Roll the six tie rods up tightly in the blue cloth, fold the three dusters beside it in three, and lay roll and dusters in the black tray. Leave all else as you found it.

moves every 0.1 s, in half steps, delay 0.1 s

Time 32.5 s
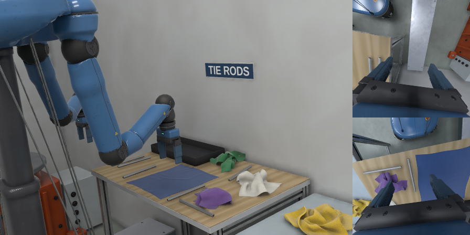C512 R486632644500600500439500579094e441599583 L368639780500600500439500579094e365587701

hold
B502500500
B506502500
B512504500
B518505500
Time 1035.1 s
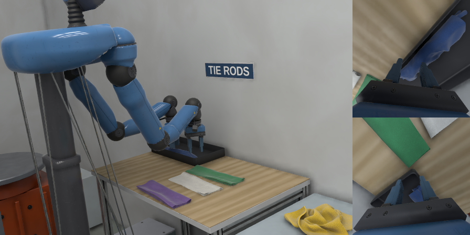C512 R514654734497600501401497485045e473617669 L487655767500600497536502593047e418619735

R541504428499532502500 L524504447496466500500
R541506428499532502500 L523502449498466499500
R541506428499532502500 L523504449498466499500
R539504427499532502500 L524504447497466501500
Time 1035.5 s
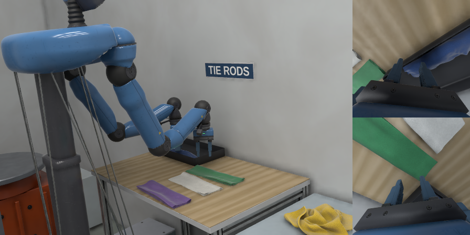C512 R524655718496600503401495510045e474620660 L493656756501600496511504599044e420619731

R539504427499532502500 L524504447497466501500
R541504428499532502500 L524504447498468499500
R542504429499530502500 L523504449498468499500
R541504428499530502500 L523502449496466498500
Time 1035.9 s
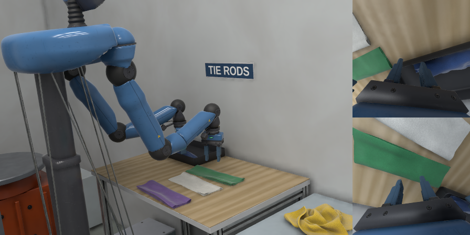C512 R533656702495600504406494534045e476622653 L498657744502600495485505599044e422618727

R541504428499532502497 L524504447496466498500
R541504428499532502500 L524504447497466501500
R541504428499532502500 L523504449497466501497
R541504428500532500500 L523504449498468499500
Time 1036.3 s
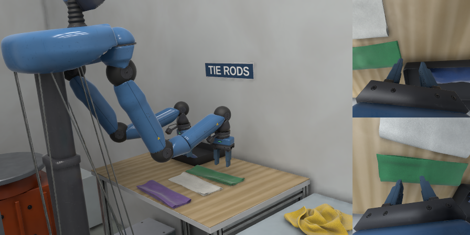C512 R542658686494600505417492555042e478622648 L503658732504600494460507591044e424618724

R539504432500530500500 L523504449498468499500
R531512444499526502500 L519510458498472499500
R525520459499520502500 L513520471498480499500
R514526478498510499500 L507526484498488499500
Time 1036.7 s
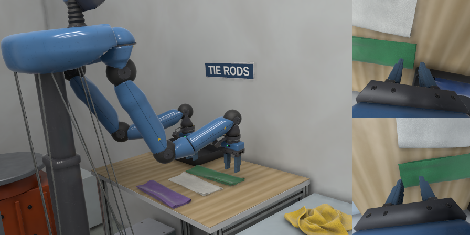C512 R551659672494600507432491573042e481622643 L508659722505600494439508579041e427616720

R504528491 L503530493498496499500
R499530497 L499532497
R498528499500500500500 L498528499
R500516500 L500516500
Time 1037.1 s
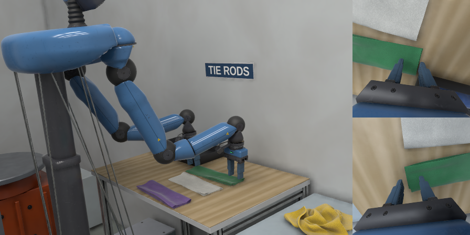C512 R553666668494600506435491576042e481622642 L509666719506600493435509576041e427616719

L500504500
hold
hold
hold
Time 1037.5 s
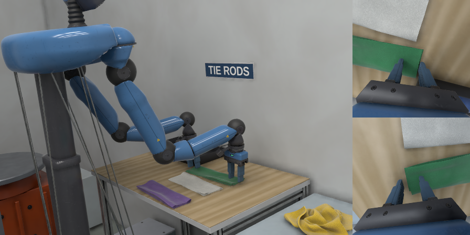C512 R553668668494600507435491576042e480622642 L509668719506600493435509576041e426617719

hold
R499506506500500500503 L498504505
R500510511 L498510510
R499510508 L499512508
R498510504 L500510504
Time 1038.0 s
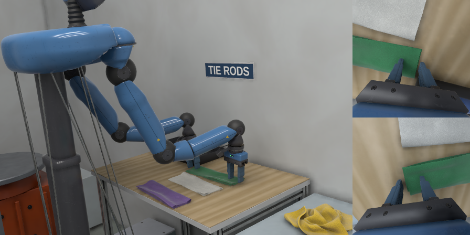C512 R553669670494600507435491576045e480622642 L509669721506600493435509576041e426617720

R499510502 L499508502
R500508500 L500508500
R500508500 L500508500
R500508500 L500506500
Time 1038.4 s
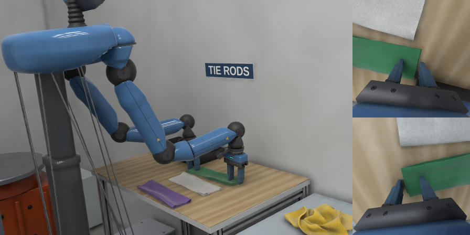C512 R552671670494600507435491576045e480622642 L509672721506600493435509576041e426617720

L500506500
L500506500500500500503
L500506500500500500503
L500506500500500500503
L500506500500500500503
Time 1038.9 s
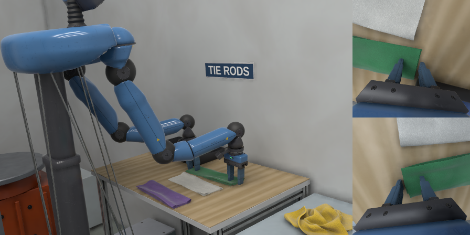C512 R552672670495600506435492576045e480622642 L509672721506600494435508576041e426617720

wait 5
R500506500500500500496 L499506502500500500495
R499506502500500500492 L500506500500500500491
hold
R497504503502500501487 L501506498498500499486
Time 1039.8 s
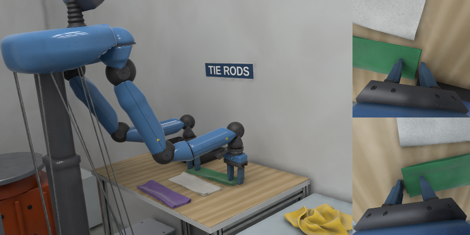C512 R552672670495600506435492576045e480622642 L509672721506600494435508576044e426617720

R496504505 L505504494
R496504505501500503495 L505504494498500499495
R496504505503500503500 L505504494496500498500
R496504505503500503495 L505504494497500497496
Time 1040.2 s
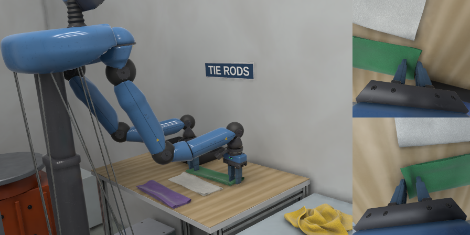C512 R552672671495600506435492576027e480622642 L509672721505600494435508576026e427616720

R495504506503500503500 L505504494497500497500
R495504506503500503495 L504504495497500497494
R496504505505500504500 L504504495495500496500
R498504505505500504495 L504504495495500498495
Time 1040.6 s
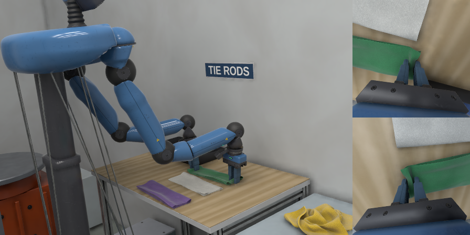C512 R551672672493599508436489576018e480622642 L510672720507599492436511576018e426617720

R496504505 L505504494495500498500
R497504503505500504496 L504504495495500496496
R496504505506500505500 L503504497495500496500
R496504505505500504495 L503504497497500497497
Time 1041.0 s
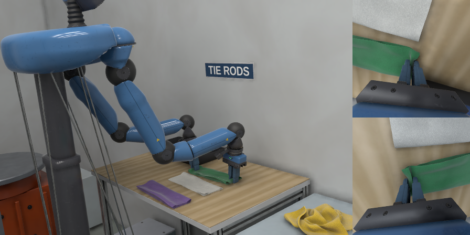C512 R550672672491599511436486575012e480622642 L511672719510599488436515575011e426617720

R496504505 L503504497
R498504505 L503506497
R498504504
L501506498499500502497
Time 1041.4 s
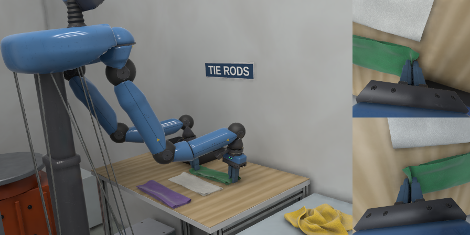C512 R550672673489599513436483575009e480622642 L511671718512598487436517575008e425617720

R499504502502500501495 L500506500
hold
hold
hold
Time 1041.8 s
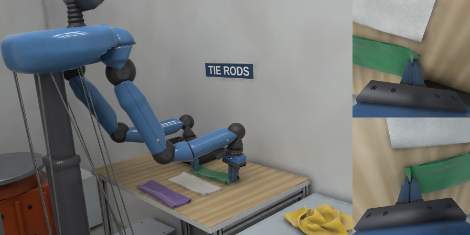C512 R550672673489598514436482575006e480622642 L512671718512598486436518575004e425617720

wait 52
R502496501 L498500504
R502488501 L498492504
R502480501 L499486502
R500476500 L500478500
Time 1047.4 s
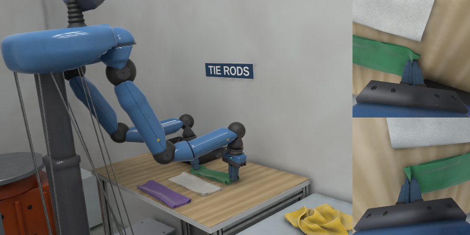C512 R550670673489598514436482575006e480622642 L511670718511598487436517575004e425617720

R499474497 L501472498
R499476497 L501474498
R500486500 L498486499
R500496500 L499496502
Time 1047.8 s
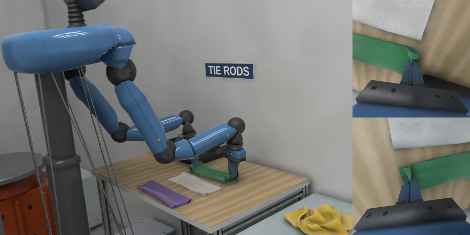C512 R550665673489598514436482575005e481622642 L512665718511599487436517575004e426617720

L499500502
hold
hold
R501488503502500496500 L502490501502500495500
